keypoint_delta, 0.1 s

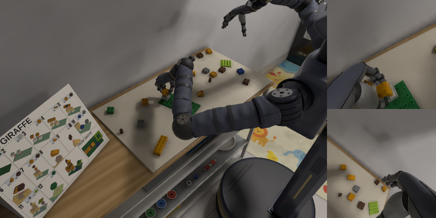R 345 591 1162, 0 100 0, -71 0 70, 96, tips 15 -12 123, 21 106 124, 4 106 125, -13 107 122, -28 104 102. L 14 825 980, 0 100 0, 85 0 -53, 26, tips 15 -26 124, 24 -66 125, 6 -67 125, -10 -43 56, -22 -42 51. Camera 889, 0 70 72, 100 0 0

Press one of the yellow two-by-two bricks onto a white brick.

R500500500 L500506500487499508512499492t503472491i497514496m499513495r500500500l501501501
